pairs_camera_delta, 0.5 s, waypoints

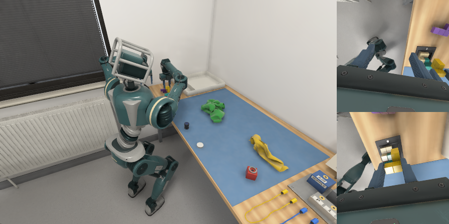R -12 -223 1432, 4 81 59, 93 -25 28, 36. L -190 -253 1431, 4 81 58, 98 -15 15, 80. Base. Camera 777, -5 -81 -59

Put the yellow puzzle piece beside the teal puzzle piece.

R: position x=+2 y=+10 z=+8 rotation rx=-0.3 ry=+1.0 rz=+0.3 grip=-10 | base forward=-1 left=+0 turn_left=+0.0
